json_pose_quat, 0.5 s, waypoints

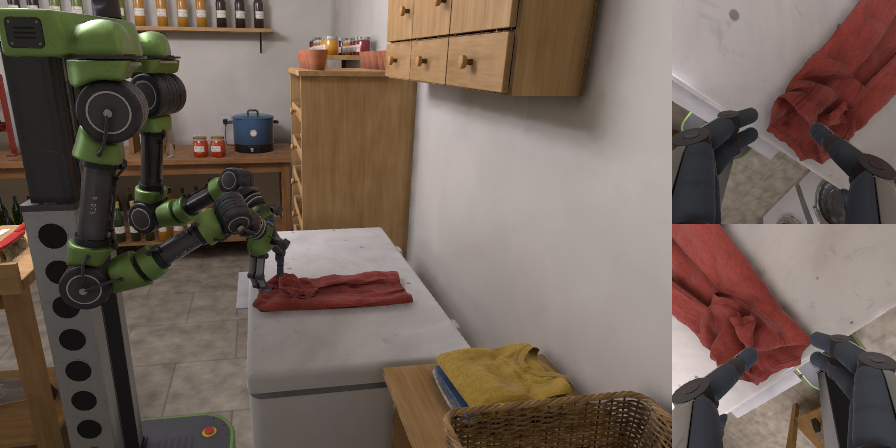R 383 -120 946, 19 11 -98, -58 -79 -20, 54, tips 0 -36 145, 12 35 146, -12 35 146. L 380 31 947, 19 -10 -98, 60 -77 20, 54, tips 0 36 145, 12 -35 147, -12 -35 147. Base. Camera 374 -1263 1484, 14 94 -32, 99 -15 1
{"right": {"position": [0.383, -0.120, 0.946], "rotation": [0.080, -0.944, 0.313, -0.072], "gripper": 0.054, "thumb": [0.000, -0.036, 0.145], "index": [0.012, 0.035, 0.146], "middle": [-0.012, 0.035, 0.146]}, "left": {"position": [0.380, 0.031, 0.947], "rotation": [0.081, 0.939, 0.325, 0.074], "gripper": 0.054, "thumb": [0.000, 0.036, 0.145], "index": [0.012, -0.035, 0.147], "middle": [-0.012, -0.035, 0.147]}, "base": [0.000, 0.000, 0.000]}

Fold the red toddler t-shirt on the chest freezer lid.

{"right": {"position": [0.358, -0.125, 0.902], "rotation": [0.044, -0.940, 0.337, -0.025]}, "left": {"position": [0.392, 0.052, 0.918], "rotation": [0.055, 0.940, 0.336, 0.028]}}
